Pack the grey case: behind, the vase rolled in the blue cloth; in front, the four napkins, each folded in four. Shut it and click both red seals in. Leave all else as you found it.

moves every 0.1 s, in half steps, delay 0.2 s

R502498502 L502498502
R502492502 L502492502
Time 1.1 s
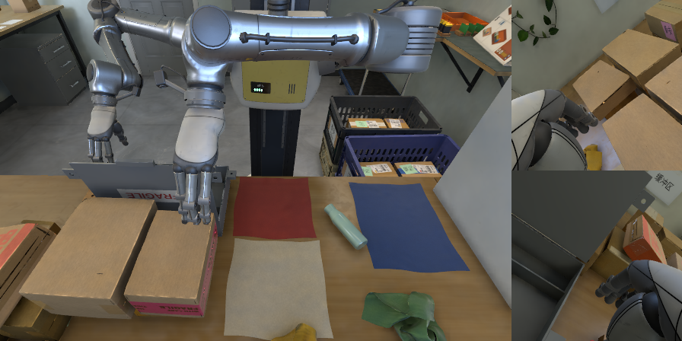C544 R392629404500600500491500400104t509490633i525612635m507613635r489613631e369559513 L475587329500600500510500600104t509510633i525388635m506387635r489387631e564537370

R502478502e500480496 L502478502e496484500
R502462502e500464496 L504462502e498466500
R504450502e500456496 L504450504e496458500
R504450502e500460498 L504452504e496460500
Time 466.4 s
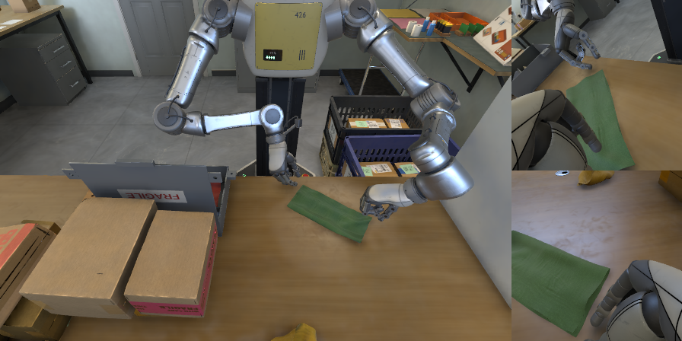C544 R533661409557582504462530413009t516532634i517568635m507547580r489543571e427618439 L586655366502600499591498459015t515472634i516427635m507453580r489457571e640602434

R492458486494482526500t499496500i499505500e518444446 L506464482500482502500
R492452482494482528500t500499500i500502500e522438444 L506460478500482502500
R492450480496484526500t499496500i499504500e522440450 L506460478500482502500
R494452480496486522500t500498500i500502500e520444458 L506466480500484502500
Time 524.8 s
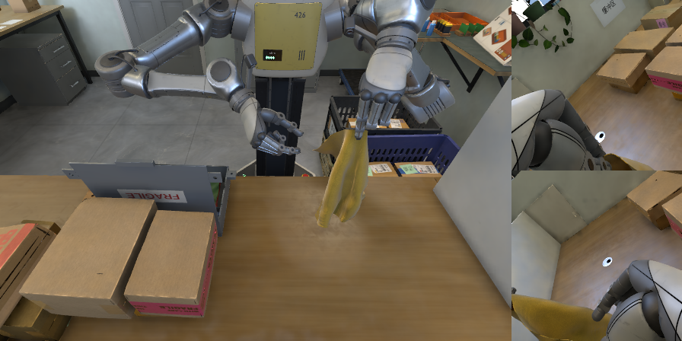C544 R523592371592537491478531408019t515526634i517575636m507547580r489544571e402578434 L551573354497600492534509593000t517458635i518444636m507451567r489454560e616587413

Lt502482494
Lt502482494
Lt502482494
Lt502482494
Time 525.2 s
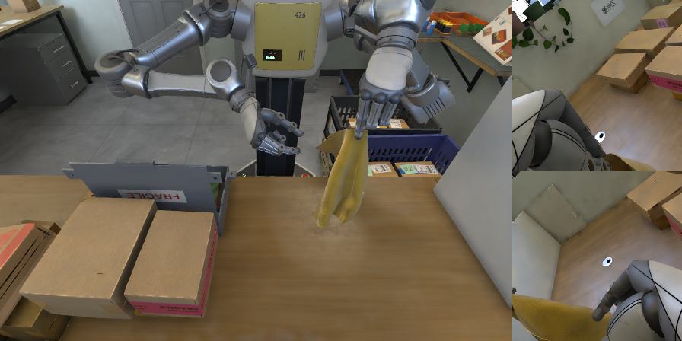C544 R523592371592537491478531408019t515526634i517575636m507547580r489544571e402578434 L551573354497600492534509593000t517458635i518444636m507451567r489454560e616587413

Lt502482494
Lt502482494
R504500502 Lt502482494
R510502502 Lt502482493
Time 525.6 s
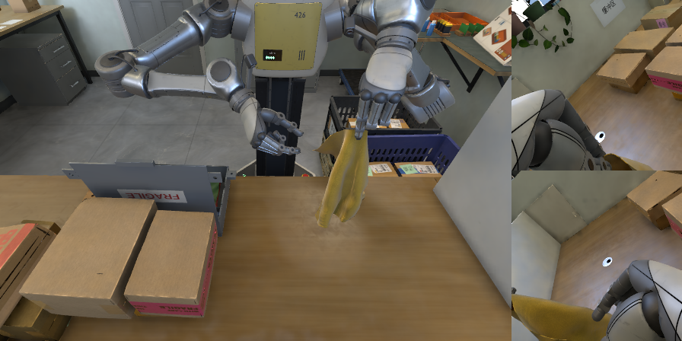C544 R523592371592537491478531408019t515526634i517575636m507547580r489544571e402578434 L551573354497600492534509593000t517458635i518444636m507451567r489454560e616587413

R516504502 Lt502482493
R520504502 Lt502482494
R522504502 Lt502482494
R526506502 Lt502482494
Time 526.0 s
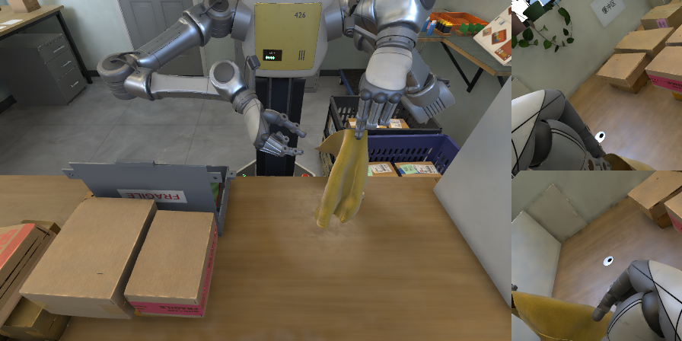C544 R526593371592537491478532408019t515526634i517575636m507547580r489544571e405580432 L551573354497600492534509593000t517458635i518444636m507451567r489454560e616587413

R526506500 Lt502482494
R526506502 Lt502482494
R524506502 Lt502482494
R524506502 Lt502482494
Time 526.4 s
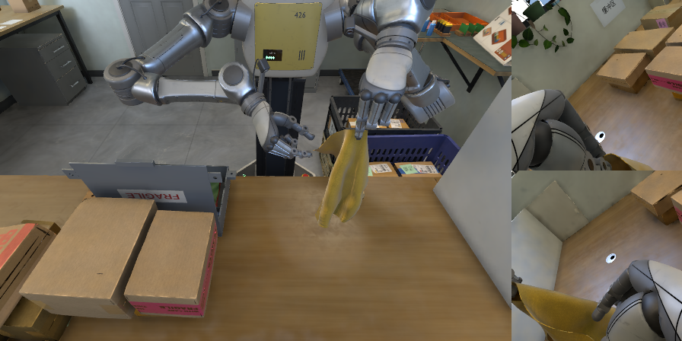C544 R532594371592537491478531408019t515526634i517575636m507547580r489544571e409583429 L551573354497600492534509593000t517458635i518444636m507451567r489454560e616587413

R522506502 Lt502482493
R518504502 Lt502482493
R512504500 Lt502482494
R508502502 Lt502482494
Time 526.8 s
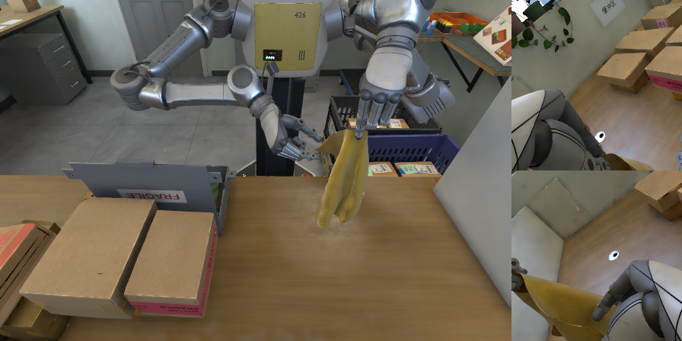C544 R536596371592537491478531408019t515526634i517575636m507547580r489544571e414585427 L551573354497600492534509593000t517458635i518444636m507451567r489454560e616587413

Lt502482494
Lt502482494
Lt502482494
Lt502482494
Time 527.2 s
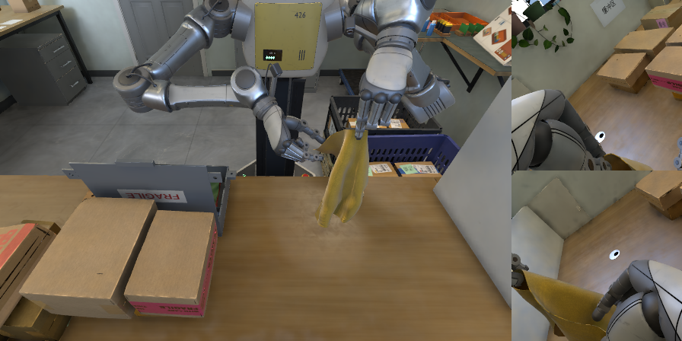C544 R537596370592537491478531408019t515526634i517575636m507547580r489544571e415586427 L551573354497600492534509593000t517458635i518444636m507451567r489454560e616587413

Lt502482493
Lt502482493
Lt502482494
Lt502482494
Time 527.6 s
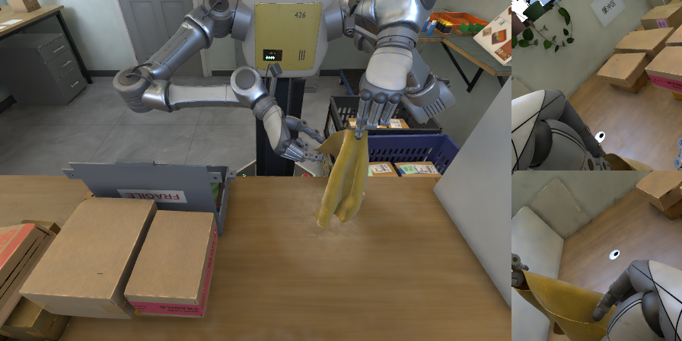C544 R537596370592537491478531408019t515526634i517575636m507547580r489544571e415586427 L551573354497600492534509593000t517458635i518444636m507451567r489454560e616587413

Lt502482494
Lt502482494
Lt502482494
Rt501503500i500496500 Lt502482494
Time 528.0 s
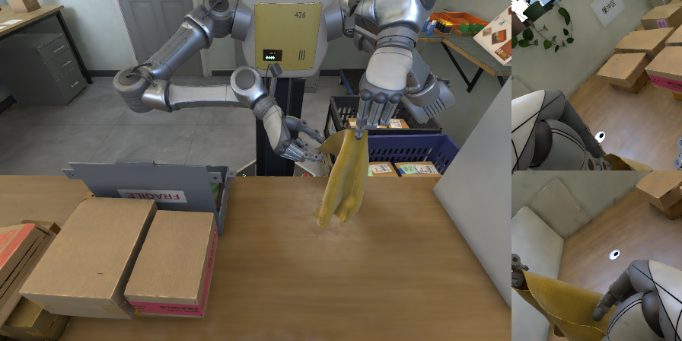C544 R537596370592537491478531408019t515526634i517575636m507547580r489544571e415586427 L551573354497600492534509593000t517458635i518444636m507451567r489454560e616587413

R500498500t500504499i500496499 Lt502482494
Rt500501500i499498500 Lt502482493
R498496500t500503500i499497500e496488498 Lt502482493
Rt501503500i500496500e496488498 Lt502482494
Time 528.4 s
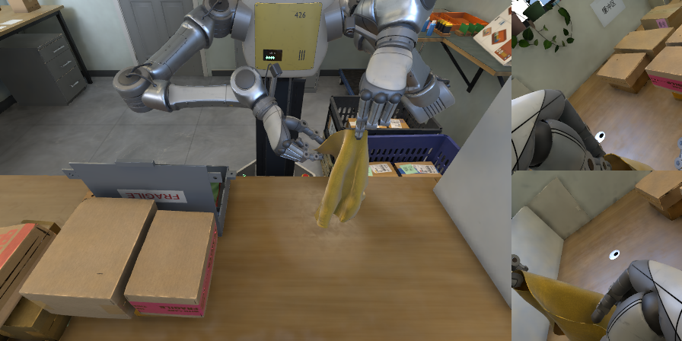C544 R537596370592537491478531408015t515529634i517572635m507547580r489544571e415586427 L551573354497600492534509593000t517458635i518444636m507451567r489454560e616587413

Rt501504500i501494500 Lt502482494
R500498502t501504500i501495500 Lt502482494
Ri500495500 Lt502482494
Rt500504500i500494500 Lt502482494
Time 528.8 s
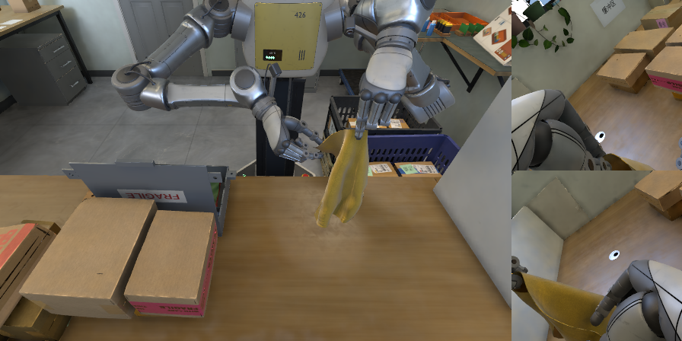C544 R537596370592537491478531408008t516533634i517567636m507547580r489544571e414584427 L551573354497600492534509593000t517458635i518444636m507451567r489454560e616587413

Rt500504500i500494500 Lt502482494
Rt501504500i501494500 Lt502482494
Rt501504500i501494500 Lt502482493
R500498502t501504500i501495499 Lt502482493
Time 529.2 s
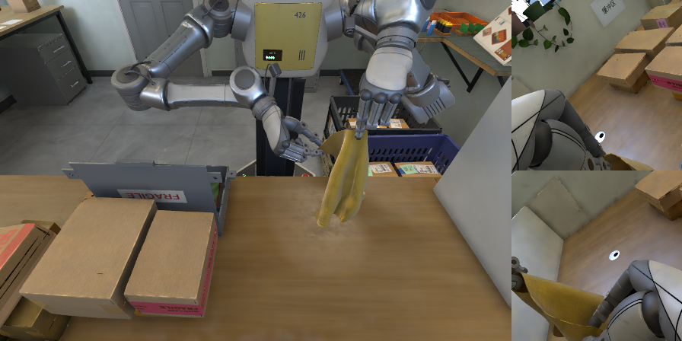C544 R537596370592537491478531408000t516538634i517560636m507547580r489544571e414584427 L551573354497600492534509593000t517458635i518444636m507451567r489454560e616587413

Rt500504500 Lt502482494
Rt501504500i501495498 Lt502482494
Rt501505500i501496499 Lt502482494
Rt501505500i500496499 Lt502482494
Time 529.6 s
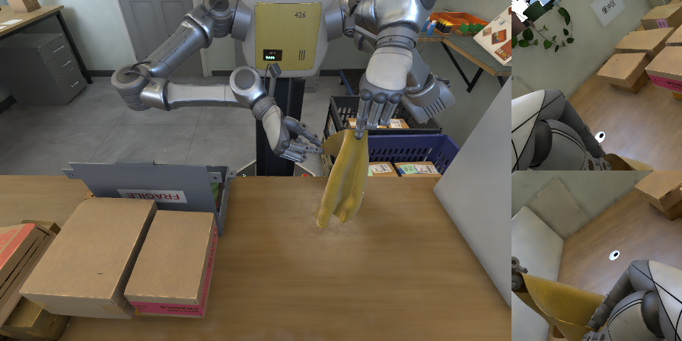C544 R537596370592537491478531408000t517541635i518556635m507547580r489544571e414584427 L551573354497600492534509593000t517458635i518444636m507451567r489454560e616587413

Rt501506500 Lt502482494
Rt501508500 Lt502482494
Rt501506498i501496499 Lt502482493
Rt502515495i502487496m500500498r500500498 Lt502482493
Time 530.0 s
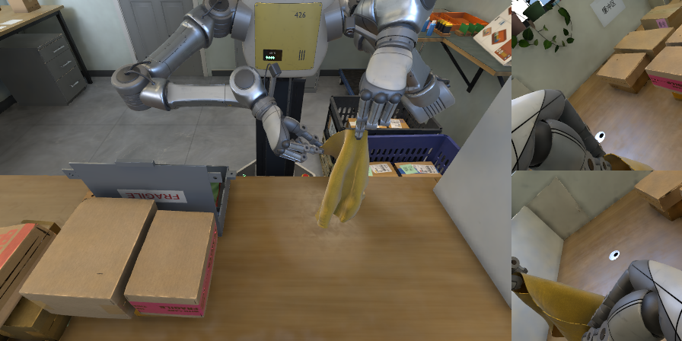C544 R537596370592537491478531408000t517543636i518557636m507547580r489544571e414584427 L551573354497600492534509593000t517458635i518444636m507451567r489454560e616587413

Rt503522491i504479492m500500496r500500497 Lt502482494
Rt503525490i504477490r500500497 Lt502482494
Rt503525490m500500497r500500497 Lt502482494
Rt503525490m500500497r500500497 Lt502482494
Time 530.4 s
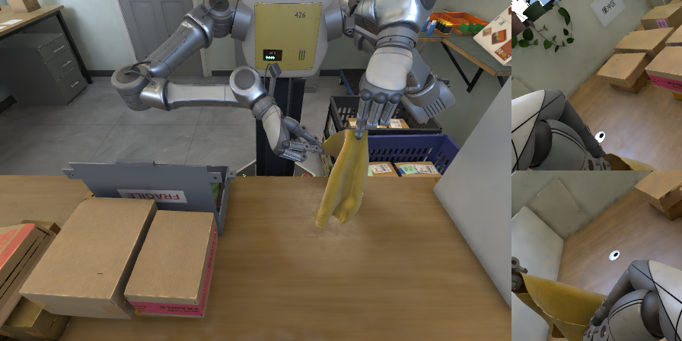C544 R537596370592537491478531408000t517544636i518555636m507547577r489544569e414584427 L551573354497600492534509593000t517458635i518444636m507451567r489454560e616587413

Rt503524490m500500497r500500497 Lt502482494
Rt503524490m500500497r500501497 Lt502482494
Rt503524490m500500497r500501497 Lt502482494
Rt503524490m500500497r500501497 Lt502482493
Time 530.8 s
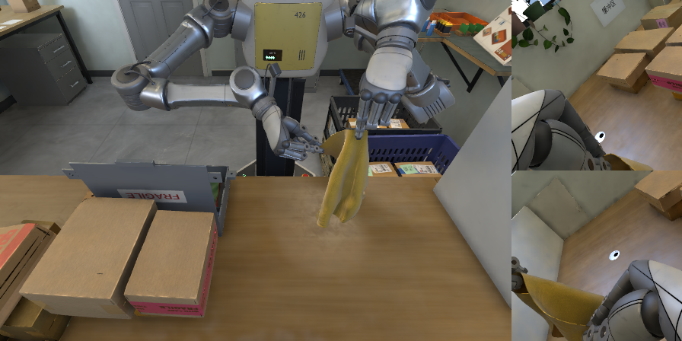C544 R537596370592537491478531408000t517544635i519555636m507547573r489544565e414584427 L551573354497600492534509593000t517458635i518444636m507451567r489454560e616587413

Rt503524490m500500497r500501497 Lt502482493
Rt503524490m500501497 Lt502482494
Rt503524490r500501499 Lt502482494
Rt503524490r500501499 Lt502482494
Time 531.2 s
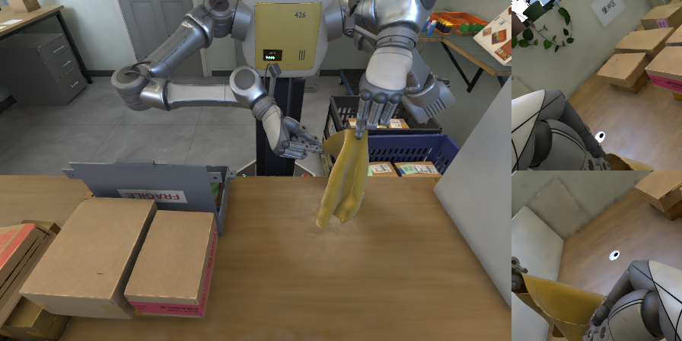C544 R537596370592537491478531408000t517544635i519555636m507548569r489545561e414584427 L551573354497600492534509593000t517458635i518444636m507451567r489454560e616587413

Rt503524490 Lt502482494
Rt503524490 Lt502482494
Rt503524490 Lt502482494
Rt503524490 Lt502482494
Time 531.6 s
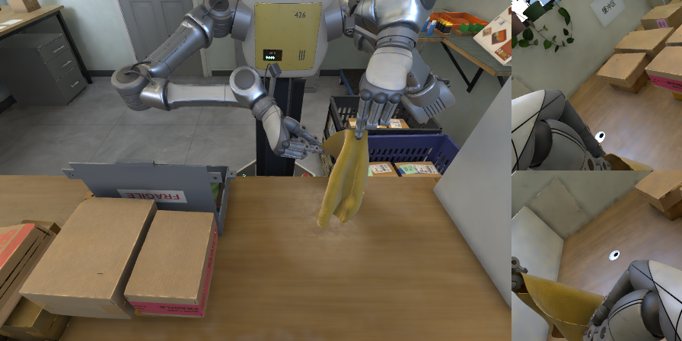C544 R537596370592537491478531408000t517544635i519555636m507548568r489546560e414584427 L551573354497600492534509593000t517458635i518444636m507451567r489454560e616587413

Rt503524490 Lt502482493
Rt503524490 Lt502482493
Rt503524490 Lt502482494
Rt503524490 Lt502482494
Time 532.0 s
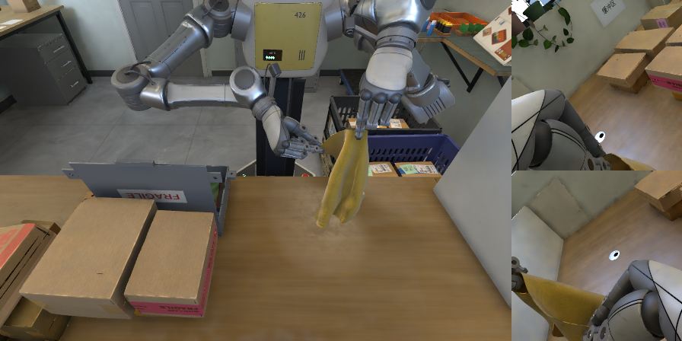C544 R537596370592537491478531408000t517544635i519555636m507548568r489546560e414584427 L551573354497600492534509593000t517458635i518444636m507451567r489454560e616587413

Rt503524490 Lt502482494
Rt503524490 Lt502482494
Rt503524490 Lt502482494
Rt503524490 Lt502482494
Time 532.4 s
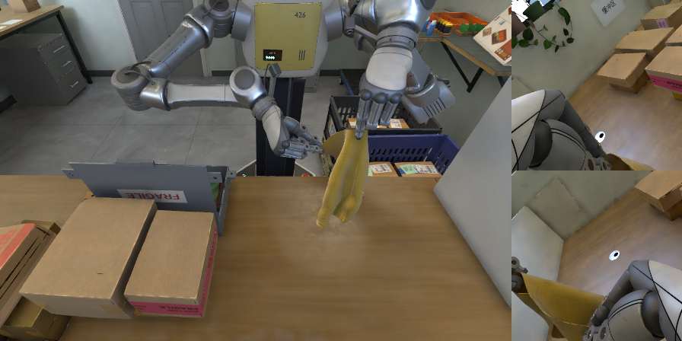C544 R537596370592537491478531408000t517544635i519555636m507548568r489546560e414584427 L551573354497600492534509593000t517458635i518444636m507451567r489454560e616587413

Rt503524490 Lt502482493
Rt503524490 Lt502482493
Rt503524490 Lt502482494
Rt503524490 Lt502482494
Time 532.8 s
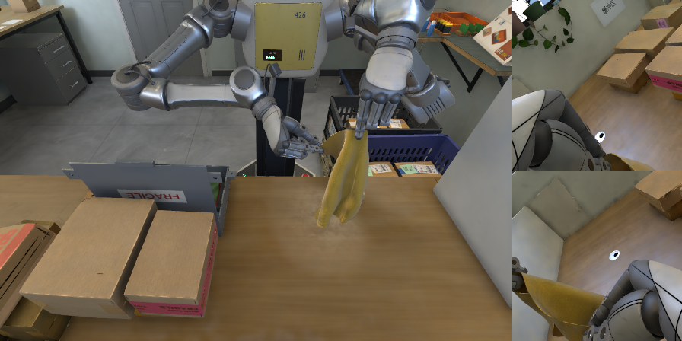C544 R537596370592537491478531408000t517544635i519555636m507548568r489546560e414584427 L551573354497600492534509593000t517458635i518444636m507451567r489454560e616587413

Rt503524490 Lt502482494
Rt503524490 Lt502482494
Rt503524490 Lt502482494
Rt503524490 Lt502482494
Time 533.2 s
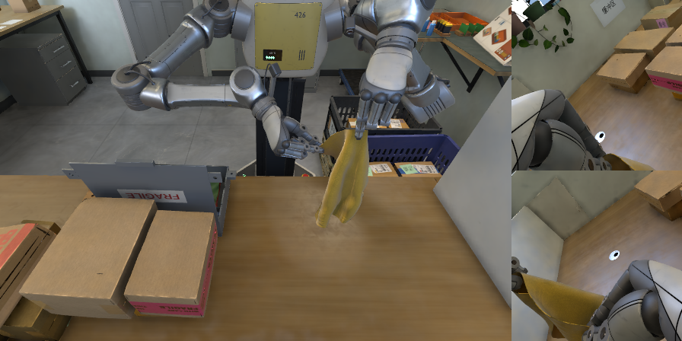C544 R537596370592537491478531408000t517544635i519555636m507548568r489546560e414584427 L551573354497600492534509593000t517458635i518444636m507451567r489454560e616587413

Rt503524490 Lt502482494
Rt503524490 Lt502482493
Rt503524490 Lt502482493
Rt503524490 Lt502482494
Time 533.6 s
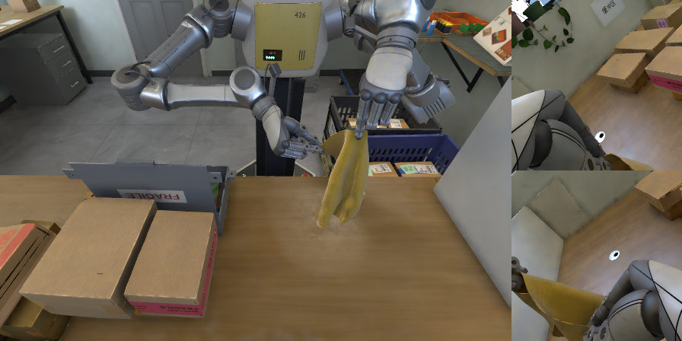C544 R537596370592537491478531408000t517544635i519555636m507548568r489546560e414584427 L551573354497600492534509593000t517458635i518444636m507451567r489454560e616587413

Rt503524490 Lt502482494
Rt503524490 Lt502482494
Rt503524490 Lt502482494
Rt503524490 Lt502482494
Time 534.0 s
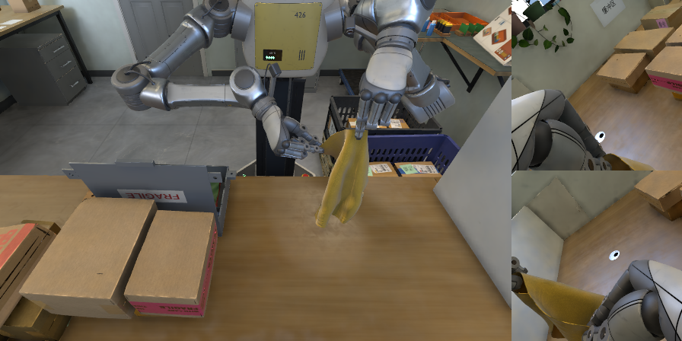C544 R537596370592537491478531408000t517544635i519555636m507548568r489546560e414584427 L551573354497600492534509593000t517458635i518444636m507451567r489454560e616587413

Rt503524490 Lt502482494
Rt503524490 Lt502482493
R500496502500500502500t503524490 L500498504t502482493
R498496502498498506500t503524490 L500500506t502482494e508496502
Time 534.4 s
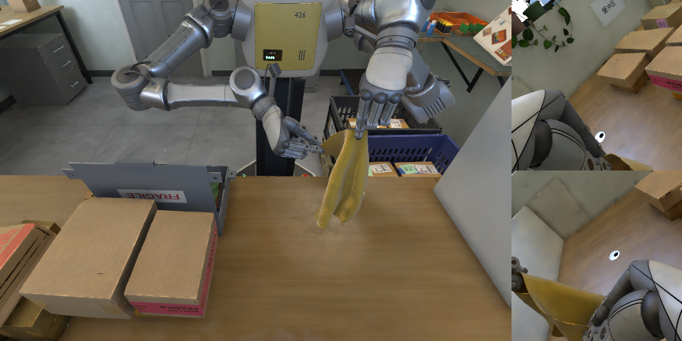C544 R537596370592537491478531408000t517544635i519555636m507548568r489546560e414584427 L551573354497600492534509593000t517458635i518444636m507451567r489454560e616587413

R494494502496498508500t503524490 L502502506t502482494e518492504
R492490502494496512500t503524490 L504502508500498500500t502482494e518492504
R490488502492494518500t503524490 L502504512t502482494e520494506
R488486502492494522500t503524490 L502506514498496502500t502482494e520498508
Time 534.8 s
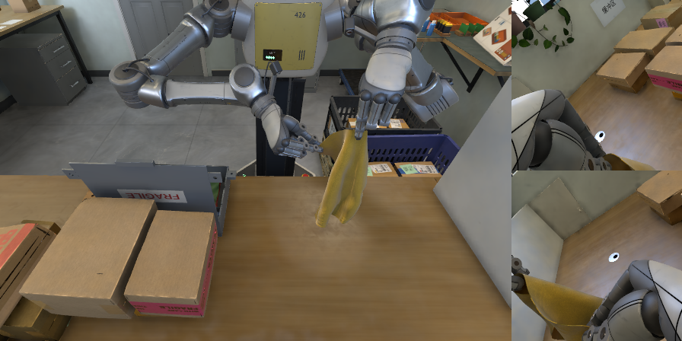C544 R536595370590542491478528406000t517544635i519555636m507548568r489546560e413580426 L552574355497600492534509594000t517458635i518444636m507451567r489454560e619586414

R486484502492494524500t503525491 L504508514t502482494e520496508
R486482502490492524500t503525491 L506506514500496500500t502482494e518494506
R488482502490492524500t503525490 L506504514500496500500t502482493e518492506
R488484502490492524500t503524490 L504506512t502482493e522492508
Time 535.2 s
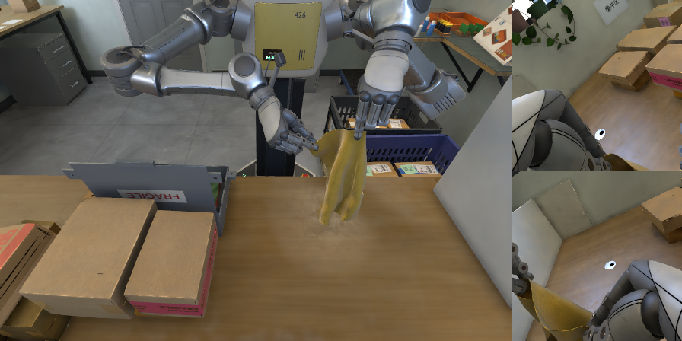C544 R532593370582556492479518404000t517544635i519556636m507548568r489546560e412569424 L552575357497600491531509595000t517458635i518444636m507451567r489454560e623584415

R488482500492492524500t503524490 L504506512498498500500t502482494e520492508
R490482502494492524500t503524490 L504506514498496500500t502482494e520494508
R490480502496490524500t503524490 L504504514498496502500t502482494e518496508
R488480500496488524500t503524490 L504504512500496502500t502482494
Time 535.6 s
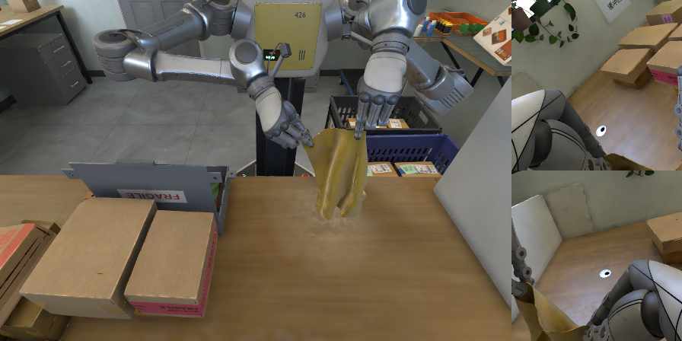C544 R530590370571570493482509402000t517544635i519555636m507548568r489546560e412558423 L553577360497599490529511595000t517458635i518444636m507451567r489454560e628583417

R488478498496488524500t503524490 L504506512500496500500t502482494
R490478500496488524500t503524490 L504506512498496500500t502482494
R490478500498488524500t503524490 L506504512t502482494
R490478500496490524500t503524490 L506504512498498500500t502482493
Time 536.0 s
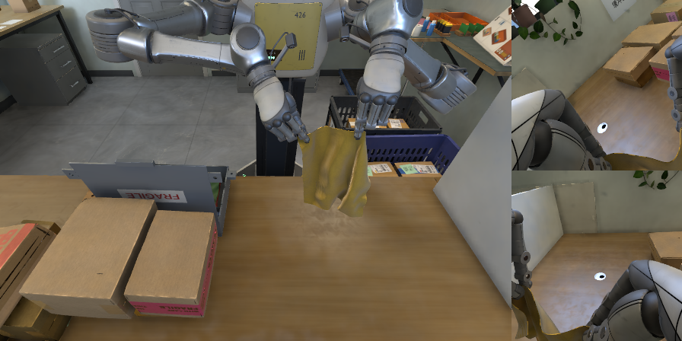C544 R527587369558581497490504401000t517544635i519555636m507548568r489546560e414546422 L554579362497599489526512596000t517458635i518444636m507451567r489454560e630583418

R492480500496490524500t503524490 L504504512498496500500t502482493
R492482500496490522500t503524490 L504504512t502482494
R494482500498492518500t503524490 L504504508500498500500t502482494
R496486500498494512500t503524490 L502502506500498500500t502482494
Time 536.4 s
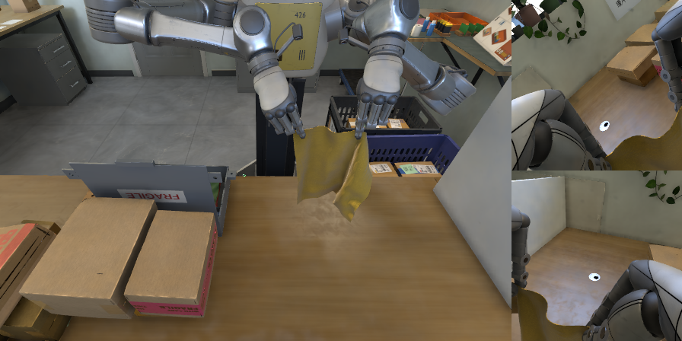C544 R524583369544590499498500400000t517544635i519555636m507548568r489546560e417536422 L555580364497599487524513596000t517458635i518444636m507451567r489454560e631585419

R496492500498496508500t503524490 L500500506498498500500t502482494
R498496502t503524490 Lt502482494
Rt503524490 Lt502482494
Rt503524490 Lt502482493
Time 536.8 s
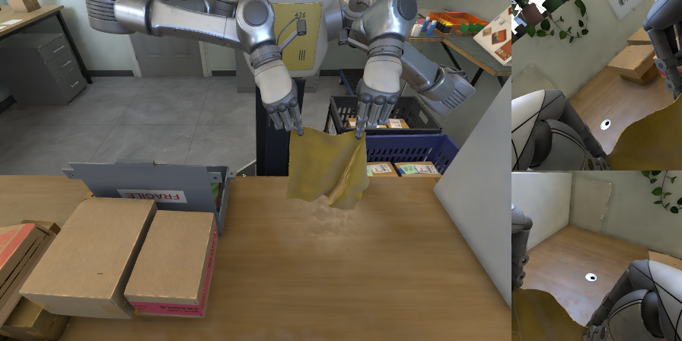C544 R523581369538593500501499400000t517544635i519555636m507548568r489546560e418533422 L556580364497599487523514596000t517458635i518444636m507451567r489454560e631586420

Rt503524490 Lt502482493
Rt503524490 Lt502482494
Rt503524490 Lt502482494
Rt503524490 Lt502482494
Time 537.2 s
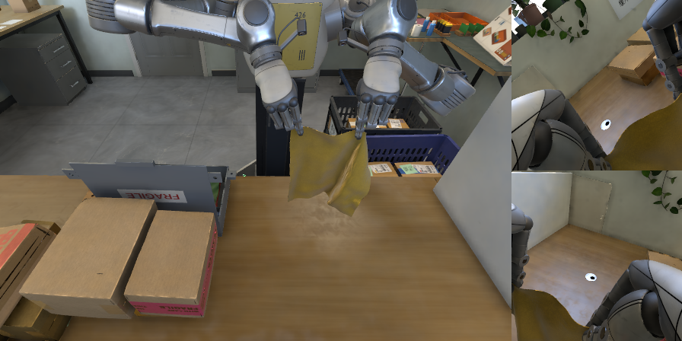C544 R523581369538593500501499400000t517544635i519555636m507548568r489546560e418533422 L556580364497599487523514596000t517458635i518444636m507451567r489454560e631586420

Rt503524490 Lt502482494
Rt503524490 Lt502482494
Rt503524490 Lt502482494
Rt503524490 Lt502482493
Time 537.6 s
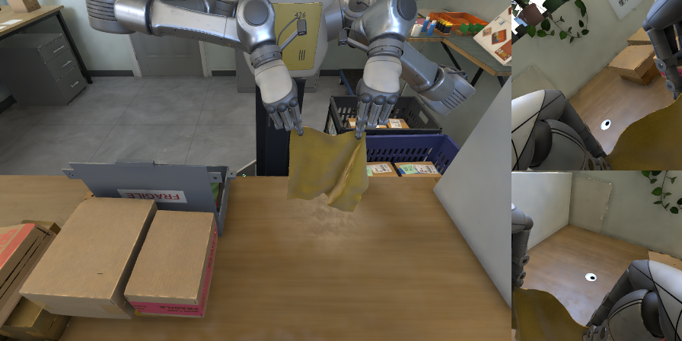C544 R523581369538593500501499400000t517544635i519555636m507548568r489546560e418533422 L556580364497599487523514596000t517458635i518444636m507451567r489454560e631586420

Rt503524490 Lt502482493
Rt503524490 Lt502482494
Rt503524490 Lt502482494
Rt503524490 Lt502482494
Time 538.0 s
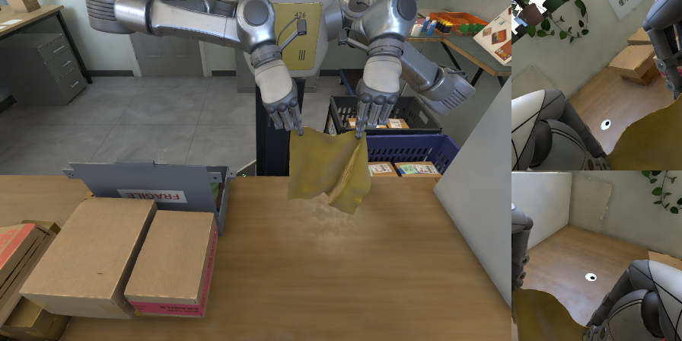C544 R523581369538593500501499400000t517544635i519555636m507548568r489546560e418533422 L556580364497599487523514596000t517458635i518444636m507451567r489454560e631586420

Rt503524490 Lt502482494
Rt503524490 Lt502482494
Rt503524490 Lt502482494
Rt503524490 Lt502482494
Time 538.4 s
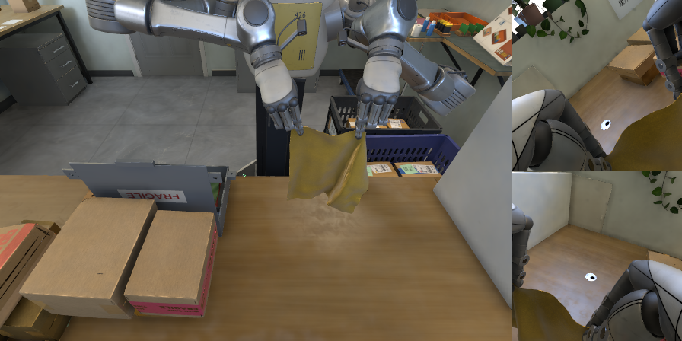C544 R523581369538593500501499400000t517544635i519555636m507548568r489546560e418533422 L556580364497599487523514596000t517458635i518444636m507451567r489454560e631586420

Rt503524490 Lt502482493
Rt503524490 Lt502482493
Rt503524490 Lt502482494
Rt503524490 Lt502482494
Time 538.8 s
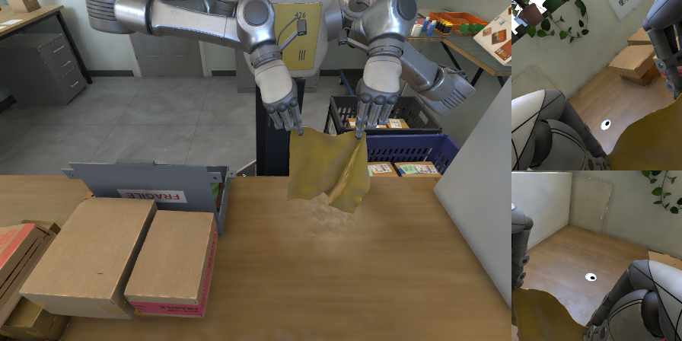C544 R523581369538593500501499400000t517544635i519555636m507548568r489546560e418533422 L556580364497599487523514596000t517458635i518444636m507451567r489454560e631586420

Rt503524490 Lt502482494
Rt503524490 Lt502482494
Rt503524490 Lt502482494
Rt503524490 Lt502482494
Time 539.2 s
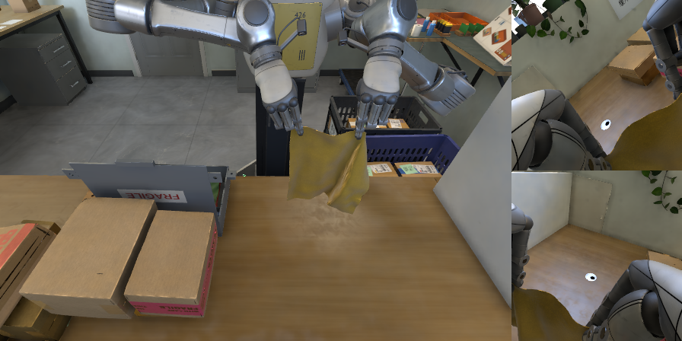C544 R523581369538593500501499400000t517544635i519555636m507548568r489546560e418533422 L556580364497599487523514596000t517458635i518444636m507451567r489454560e631586420

Rt503524490 Lt502482493
Rt503524490 Lt502485495i502514495
Rt503524490 Lt502488496i502511496
Rt503524490 L502498502t501490497i501509497m500500501r500500501
Rt503524490 L506498502t501490497m500500502r500500502
Rt503524490 L510498502t501491498i501508498m500501503r500501503
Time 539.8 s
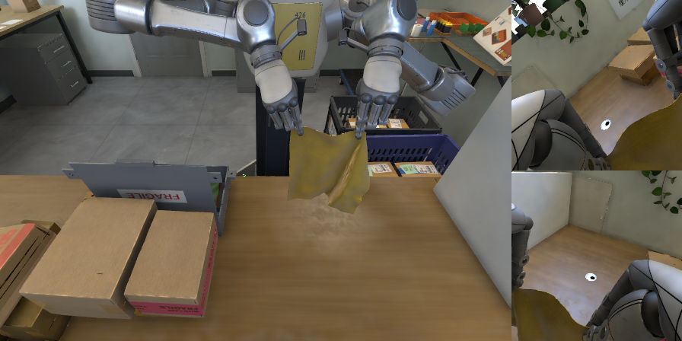C544 R523581369538593500501499400000t517544635i519555636m507548568r489546560e418533422 L556580364497599487523514596000t517458635i518444636m507451567r489454560e631586420

Rt503524490 L510498502i501507498m500501504r500501503
Rt503524490 L508498502t501492498i501507498m500501504r500501503
R498498502t503524490 L508498502m500500503
Rt503524490 L508498502t501493498i501507498m500500502r500501502
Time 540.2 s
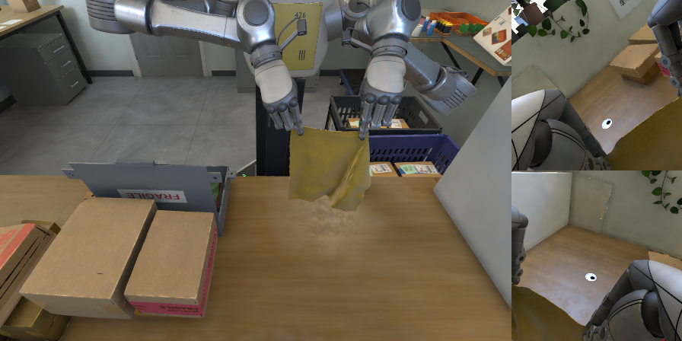C544 R523581369538593500501499400000t517544635i519555636m507548568r489546560e418533422 L558580364497599487523514596000t517458635i518443636m507453572r489455564e633586421

Rt503524490 L510498502m500500502r500501502
Rt503524490 L512498502
Rt503524490 L512498500m500500502r500500501
Rt503524490 L512498500r500500501
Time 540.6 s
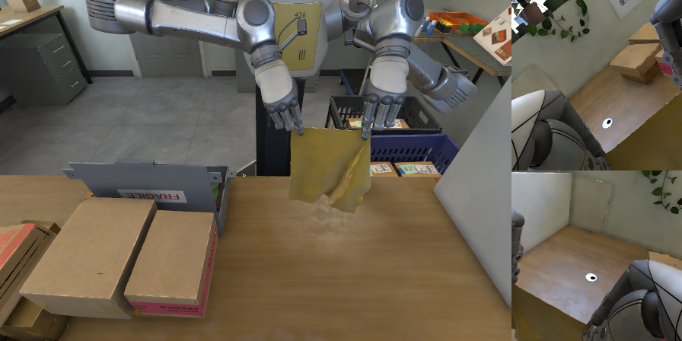C544 R524581369538593500501499400000t517544635i519555636m507548568r489546560e418533422 L560581364497599487523514596000t517458635i518443636m507453575r489456567e634586422

Rt503524490 L512498500t501494498
Rt503524490 L510498502
R496498502t503524490
Rt503524490
